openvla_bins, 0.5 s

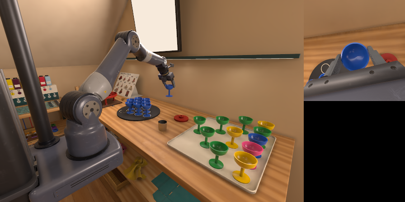R 142 -125 1089, 37 64 68, 79 17 -59, 70. Base. Camera 445, -2 -95 -30

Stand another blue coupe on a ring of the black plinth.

52 111 181 128 109 123 149 128 128 128
